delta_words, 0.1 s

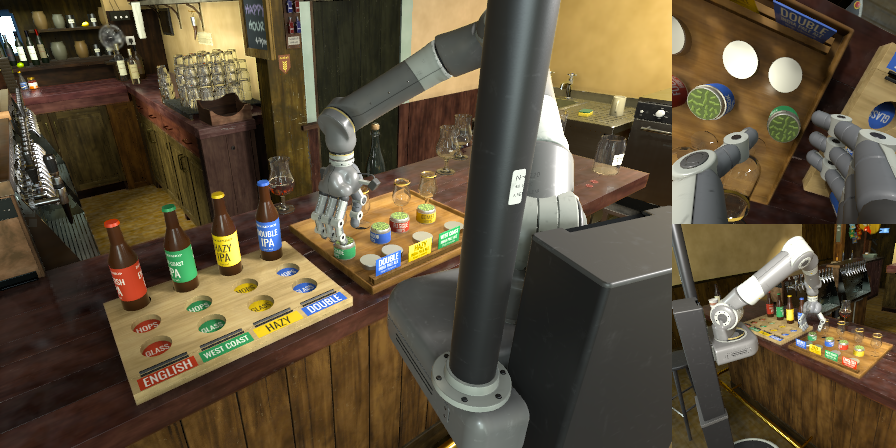R 1 529 1008, 0 100 0, -61 0 -79, 69, tips 0 -47 176, 30 45 178, 0 45 178, -30 45 178. Base. Camera 622, -2 46 89, 100 4 0

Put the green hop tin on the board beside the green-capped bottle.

R left 2 down 21 near 1 close 1t500500500i500501500m500500500r500500500 B500500500
